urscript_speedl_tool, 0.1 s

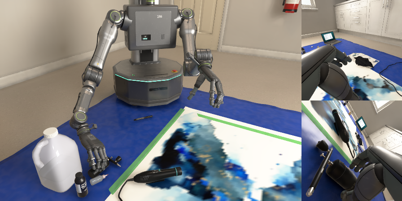R -260 746 741, 2 89 -45, 82 -27 -51, 64, tips 18 14 148, 25 97 149, 5 96 149, -15 97 145, -33 100 130. L 225 413 803, -38 80 -47, -54 21 81, 114, tips 18 13 147, 25 -124 148, 5 -125 149, -15 -125 145, -33 -123 122. Camera 790, 0 46 89, 100 -1 0

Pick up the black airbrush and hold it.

speedl(in_tool([0.006, 0.003, 0.002, 0.00, 0.00, 0.00]), a=5) # right
rq_move(111) # right
set_thumb([0.000, 0.000, 0.000]) # right
set_index([0.000, 0.000, 0.000]) # right
set_middle([0.000, 0.000, 0.000]) # right
set_ring([0.000, 0.000, 0.000]) # right
set_little([0.000, 0.000, 0.000]) # right
speedl(in_tool([0.000, 0.000, 0.000, 0.00, 0.00, 0.00]), a=5) # left
rq_move(0) # left
set_thumb([0.000, 0.000, 0.000]) # left
set_index([0.000, 0.000, 0.000]) # left
set_middle([0.000, 0.000, 0.000]) # left
set_ring([0.000, 0.000, 0.000]) # left
set_little([0.000, 0.000, 0.000]) # left
